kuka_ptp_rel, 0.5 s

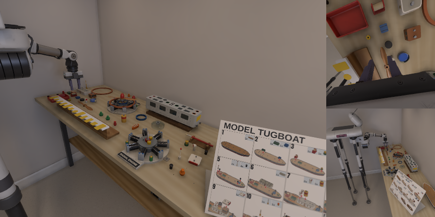R joints -87 97 107 80 79 75 105, 633 444 114, 1 -1 -100, 100 -10 1, 38. Torso joints 669. Base. Camera 120 -696 501, 75 52 -41, 60 -80 8

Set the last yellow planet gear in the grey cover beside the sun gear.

PTP_REL {A1 -0.23, A2 -6.23, A3 2.01, A4 -11.04, A5 1.89, A6 -2.36, A7 18.09}
